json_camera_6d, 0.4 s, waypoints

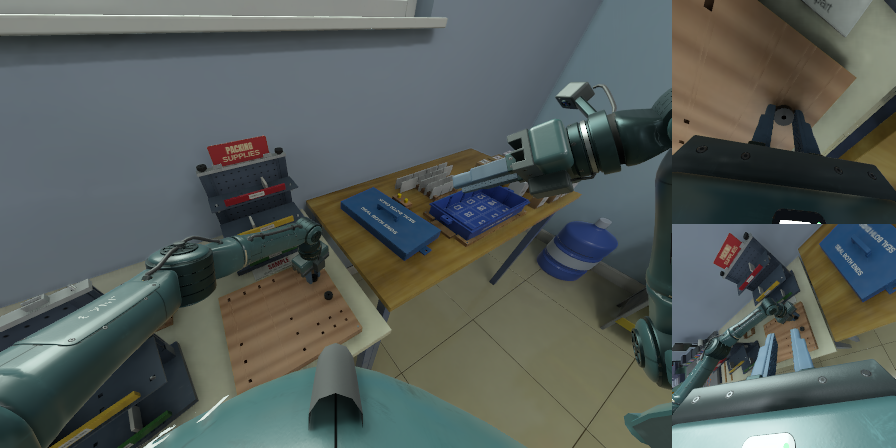R 209 -65 362, -61 17 77, 79 14 59, 20. L -74 172 742, 1 74 67, 67 -50 55, 25. Base. Head 0 42. Camera 643, 0 -74 -67
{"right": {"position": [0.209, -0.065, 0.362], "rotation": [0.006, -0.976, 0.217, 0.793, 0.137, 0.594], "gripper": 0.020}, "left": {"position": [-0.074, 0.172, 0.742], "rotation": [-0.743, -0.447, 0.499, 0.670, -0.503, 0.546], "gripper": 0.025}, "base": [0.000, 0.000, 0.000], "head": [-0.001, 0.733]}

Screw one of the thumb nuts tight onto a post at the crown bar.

{"right": {"position": [0.209, -0.066, 0.362], "rotation": [0.006, -0.976, 0.217, 0.794, 0.137, 0.592], "gripper": 0.020}, "left": {"position": [-0.075, 0.147, 0.713], "rotation": [-0.736, -0.453, 0.504, 0.677, -0.489, 0.550], "gripper": 0.021}, "base": [0.000, 0.000, -0.001], "head": [-0.002, 0.733]}
